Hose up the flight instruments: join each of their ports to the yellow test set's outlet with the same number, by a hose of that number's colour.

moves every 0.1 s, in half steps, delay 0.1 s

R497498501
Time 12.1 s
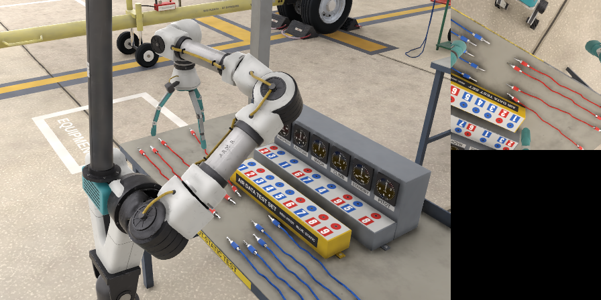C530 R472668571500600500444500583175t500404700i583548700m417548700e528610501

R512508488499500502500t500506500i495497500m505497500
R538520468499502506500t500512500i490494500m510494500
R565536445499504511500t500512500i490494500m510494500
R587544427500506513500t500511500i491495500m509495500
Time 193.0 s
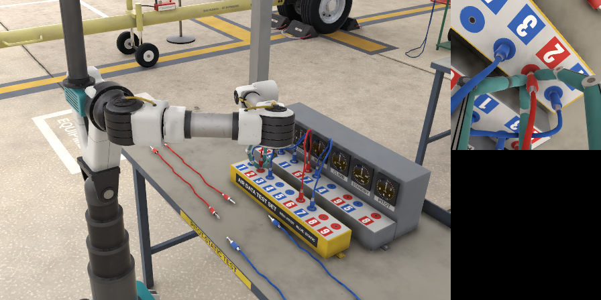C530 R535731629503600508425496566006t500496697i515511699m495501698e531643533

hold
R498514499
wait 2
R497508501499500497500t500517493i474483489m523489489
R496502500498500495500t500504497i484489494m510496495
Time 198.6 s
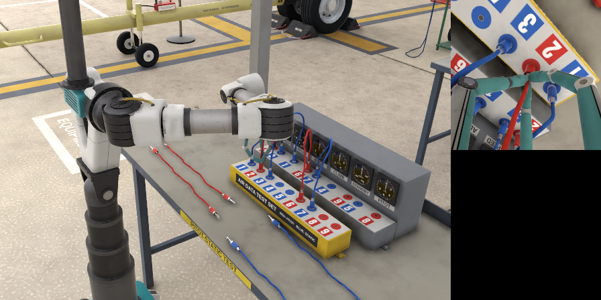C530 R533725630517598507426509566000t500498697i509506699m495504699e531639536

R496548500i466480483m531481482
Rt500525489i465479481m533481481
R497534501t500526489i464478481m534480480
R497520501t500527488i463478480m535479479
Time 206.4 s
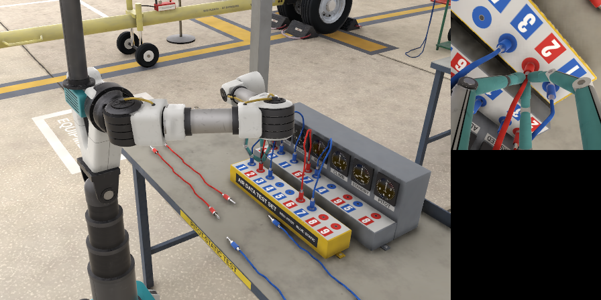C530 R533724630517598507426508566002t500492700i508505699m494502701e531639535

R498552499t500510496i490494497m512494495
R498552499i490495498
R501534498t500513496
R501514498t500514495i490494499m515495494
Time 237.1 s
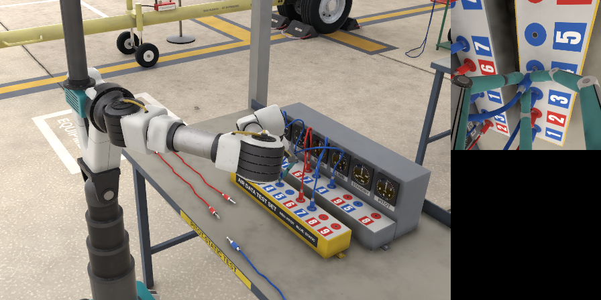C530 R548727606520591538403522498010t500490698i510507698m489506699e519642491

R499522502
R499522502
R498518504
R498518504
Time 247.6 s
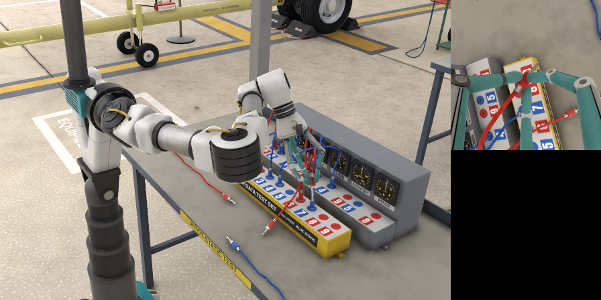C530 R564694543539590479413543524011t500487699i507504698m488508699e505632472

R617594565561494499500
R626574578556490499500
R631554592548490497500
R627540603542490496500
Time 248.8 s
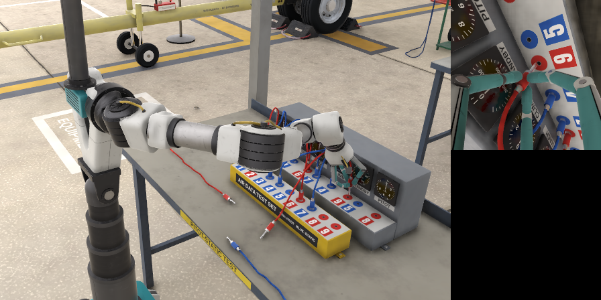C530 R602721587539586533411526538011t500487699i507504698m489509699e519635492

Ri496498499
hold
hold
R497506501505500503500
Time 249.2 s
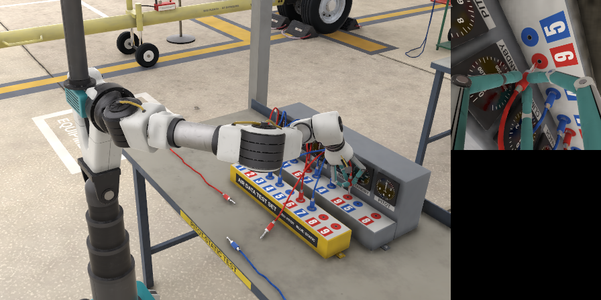C530 R602721587539586533411526538011t500487699i507504698m489509699e519635492

R499514502509500504500
R500514500
hold
hold
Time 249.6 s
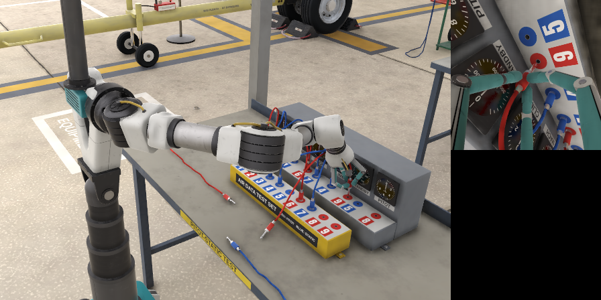C530 R603723587538585536411523539011t500487699i507504698m489509699e519636492

hold
R496504500
R495510497
R495516497
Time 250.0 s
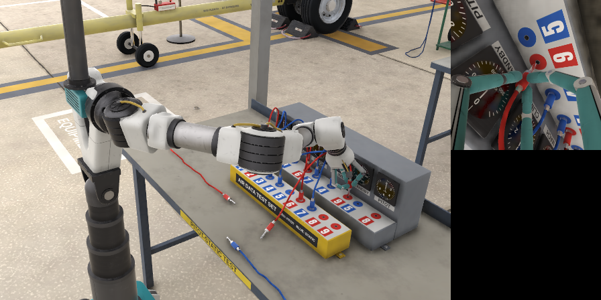C530 R603723587537585537411523539011t500487699i507504698m489509699e519637492

R495516497
hold
hold
hold
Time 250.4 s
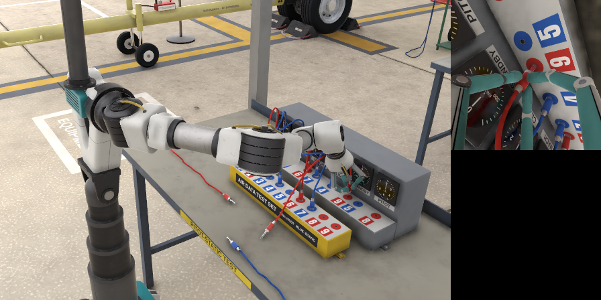C530 R602726587537585537411522539011t500487699i507504698m489509699e519638492

hold
hold
R497498501i497498499
R498498504499502502500t500501499i501500500m503496499
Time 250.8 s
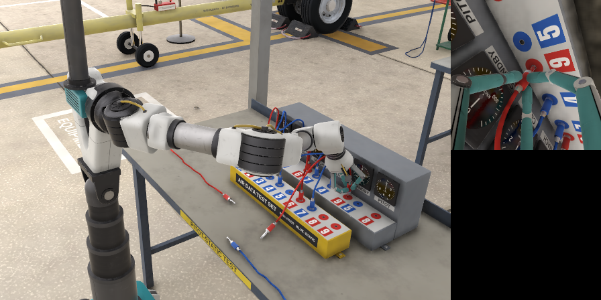C530 R602726587537585537411523539011t500487699i507504698m489509699e519638492

R499496506495504502500t500498500i506503501m499499500
R502494510491506505500t500497500i507504501m497500500
R504492511486506506500t500497500i506504501
R505490513485506508500m498499500
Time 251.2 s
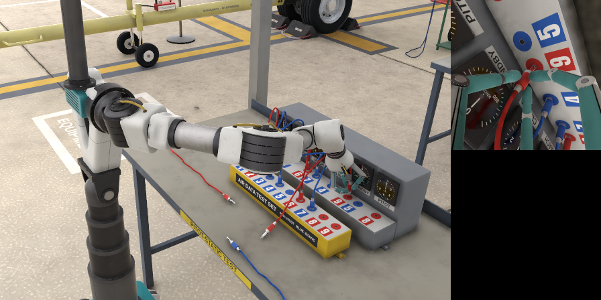C530 R603726587537586534411522540016t500485699i512506699m487509699e520637494

R502492510488506505500
hold
Rt500501500
hold
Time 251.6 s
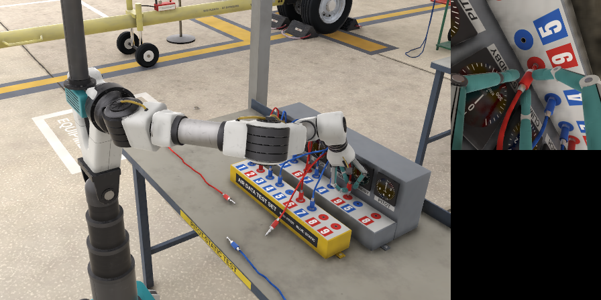C530 R603726589535590527412522541021t500483699i514508699m485508699e523635499

Rm500500501
hold
hold
hold
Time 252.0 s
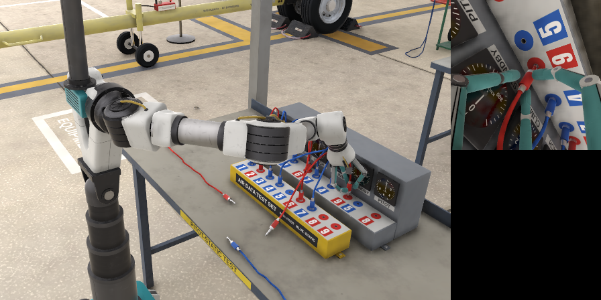C530 R603726588535590527412522542020t500484699i514508699m485508700e523635499

hold
R498496504t500504500i496498500m506497499
R499496506
Rt500504500i496497500m506497499
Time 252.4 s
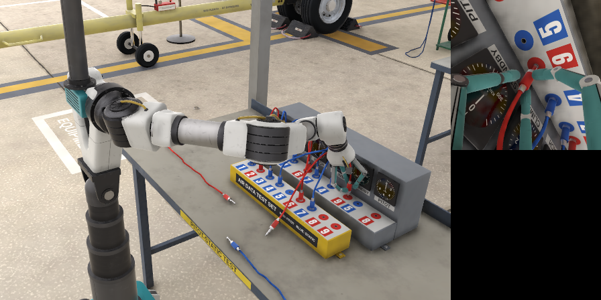C530 R604726589535590527412522542019t500485699i514508699m486508700e523635499

Rt500501500i500500499m501500499
Rt500504499i493496498m507496498
Rt500509497i488493495m512493495
Rt500510496i485492495m514492494
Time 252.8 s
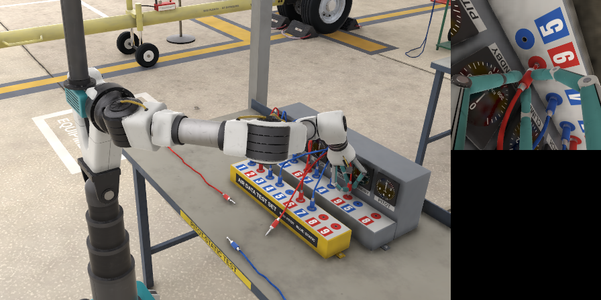C530 R604726589535590527412522542015t500487700i513507700m488507700e523635500

Ri486493495
R496496498t500509497
R497496496
Rm513492495
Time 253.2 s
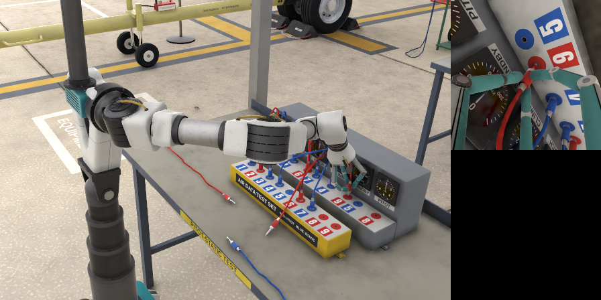C530 R604726589535590527412522541012t500489699i512507699m489507700e523635500

hold
hold
R496500500t500511496i484491494m516491493
R496502498t500518493i475486489m525485488
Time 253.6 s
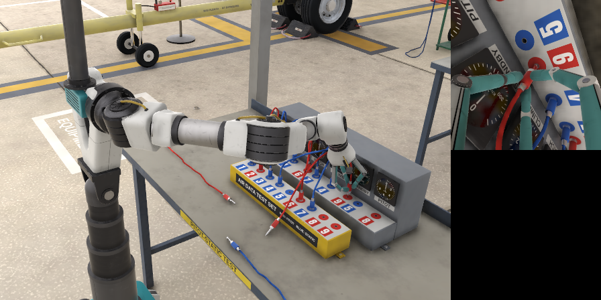C530 R604726589535590527412522541012t500489699i512507699m489506700e523635499

R496506498t500522491i471483486m530483485
R496512498i471483486
R497516501i471483486e503502508
R499520502
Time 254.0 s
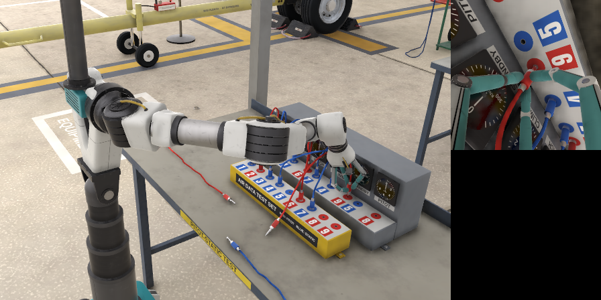C530 R603727588535590527412522541011t500490698i511507699m489506699e523635499

R499522502
R499524502
hold
hold
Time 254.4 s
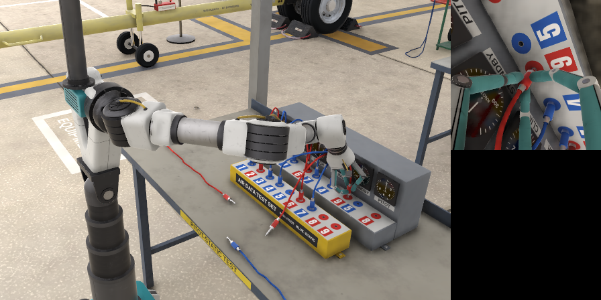C530 R604728588535590527412522542011t500490698i510507698m488505699e523635500

R499512502
hold
hold
R499518502t500524490i469481484m534482482
R499526502t500525489i468480483m535481481
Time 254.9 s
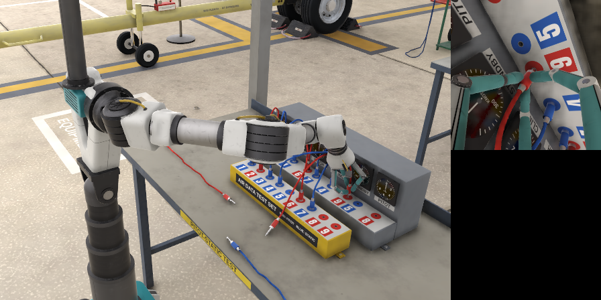C530 R604728588535590527412522542011t500490698i510507698m488505699e523636500

R498534504
R500544504m536482482
R503550504
R503554504
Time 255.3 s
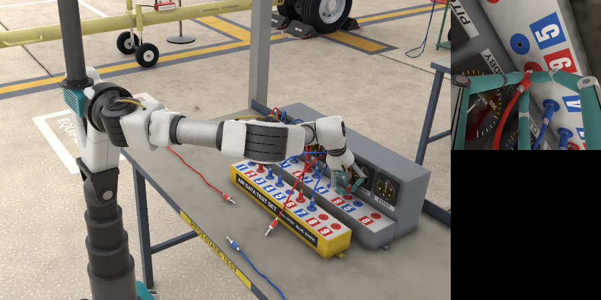C530 R603730588535589527412522542010t500489698i509506697m487503699e523636501

hold
R502526505
R502512505
R500498504
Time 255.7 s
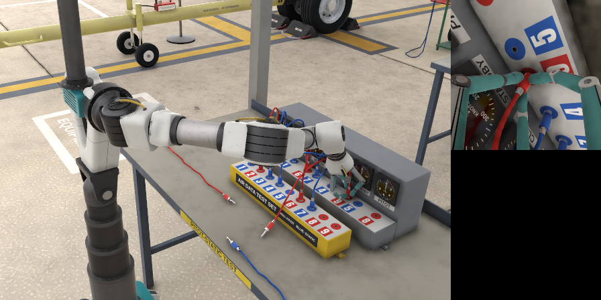C530 R603733588535590527412522542010t500490697i508507695m487502699e524638501

R500496504
hold
hold
hold
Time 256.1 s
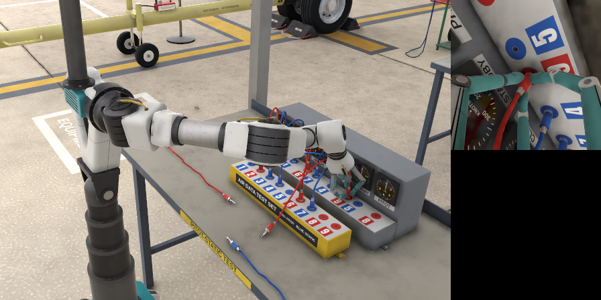C530 R603733588534590527411521541010t500490697i508508696m487502699e524637501

R495492502t500521492i473481488m534486484
R489484495501498498500t500509497i487489495m519494492
R478472482502496496500t500495501i503499501m502504498
R462462468t500490502i509503503m496507500
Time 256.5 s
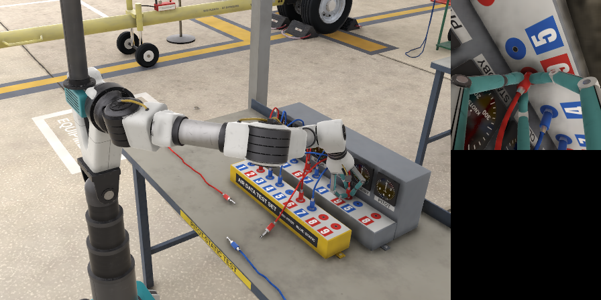C530 R603732588534590527411521541010t500490698i508507697m487503700e523637500

R439452443503496495500t500490502i511504503m497507500
R426452425503496495500i508504502m497504500e440502396
R422438414t500499500i502501500
R422418414501496498500
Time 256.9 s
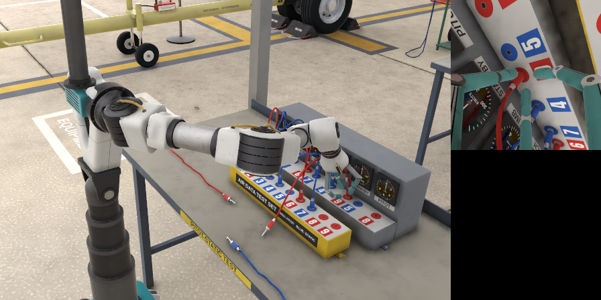C530 R596726580536589528411523539028t500479700i517510700m483511700e517637488

R420400414
R413396414m500500499
R397414420495498511500m500499500
R375444429487500522500
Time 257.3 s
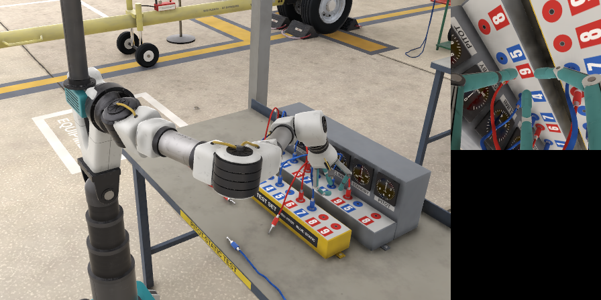C530 R583712566536588530411524538028t500480700i517510700m482512699e503640470

R360484449476502535500m501499500
R357520474466504546500m501499500
R369552507458506557500e559456561
R389576539449508566500e604430614
